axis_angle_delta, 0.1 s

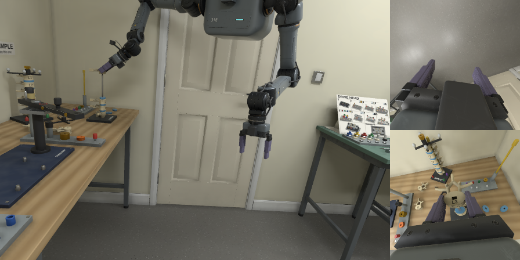R 339 -603 1107, 49 -59 -64, -77 -64 -1, 47. L 273 301 884, 0 11 -99, -5 -99 -11, 94. Base. Camera 1137 565 1213, -80 -52 -29, -57 82 11

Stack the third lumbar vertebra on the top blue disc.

right position: 0.0 0.0 -1.7; rotation: -0.37 -0.79 0.48 0.1; gripper: 3.7
left position: 0.0 0.0 0.0
base: 0.0 0.0 0.0
